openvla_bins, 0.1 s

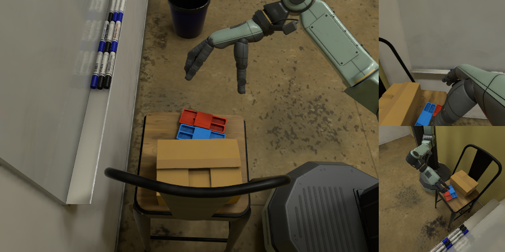R 67 -115 749, -23 86 45, -96 -27 1, 115, tips 19 -13 148, 27 125 149, 5 126 150, -16 126 145. Camera 1438, 2 -48 -88

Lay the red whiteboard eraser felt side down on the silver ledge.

126 129 130 128 124 122 255 128 128 128 128 128 128 128 128 128 128 128 128
